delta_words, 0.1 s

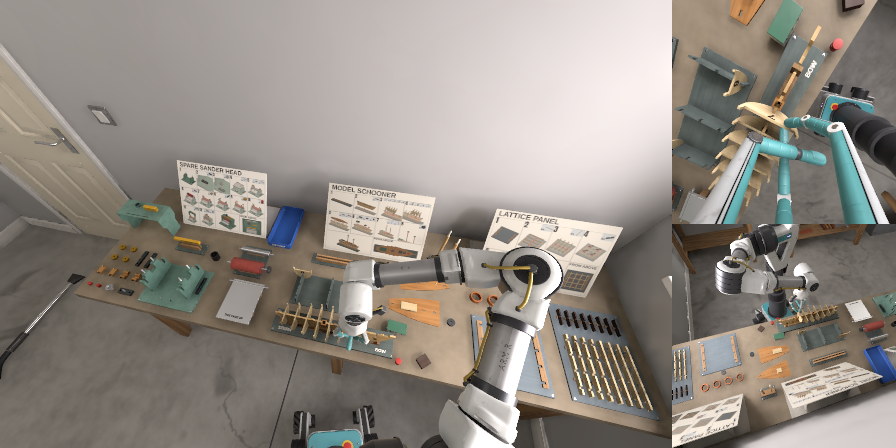R 48 912 273, 1 100 6, -25 6 -97, 32, tips 0 53 154, 6 3 198, -6 4 198. Camera 1030, 0 78 62, 100 0 0

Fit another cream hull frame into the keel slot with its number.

R down 8 close 4t500500500i490498497m510499497
